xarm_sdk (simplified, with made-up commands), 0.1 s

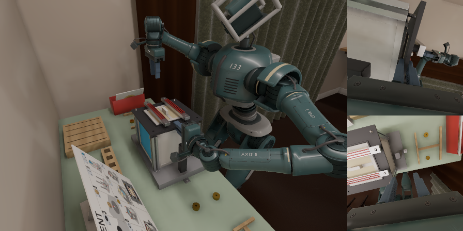R 364 -186 302, 1 -1 -100, 1 -100 1, 40. L 402 89 194, 0 -100 -6, 0 -6 100, 8. Base. Camera 697 615 626, -40 -74 -54, -88 47 0
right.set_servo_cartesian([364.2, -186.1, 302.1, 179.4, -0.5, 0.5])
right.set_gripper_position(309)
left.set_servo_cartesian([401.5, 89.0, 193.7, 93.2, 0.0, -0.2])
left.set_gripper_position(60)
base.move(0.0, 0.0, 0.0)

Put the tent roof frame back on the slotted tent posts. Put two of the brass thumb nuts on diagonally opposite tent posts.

right.set_servo_cartesian([363.7, -186.0, 301.9, 179.5, -0.5, 0.5])
left.set_servo_cartesian([401.5, 89.1, 194.3, 93.3, -0.2, -0.2])
left.set_gripper_position(0)
base.move(-0.2, 0.0, 0.0)
